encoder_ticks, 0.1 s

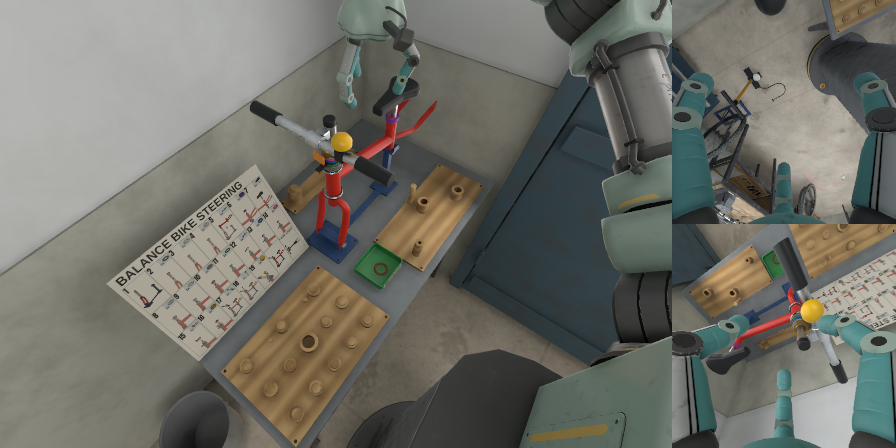R joints 124 53 -105 81 -122 134 131, 499 -396 558, 0 0 -100, 89 45 0, 79, tips 0 -48 146, 41 23 146, -41 24 146. L joints 136 58 -106 101 -114 138 -98, 408 349 594, 0 0 -100, 0 -100 0, 142, tips 0 82 147, 71 -41 147, -71 -41 147. Torso joints 479. Base. Camera 246 47 897, 34 -45 -82, -82 -57 -3
3458,2655,857,2968,660,3571,3536,79,0,-48,146,41,23,146,-41,24,146,3591,2710,840,3202,745,3615,932,142,0,82,147,71,-41,147,-71,-41,147,479,0,0,2048

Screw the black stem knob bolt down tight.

done
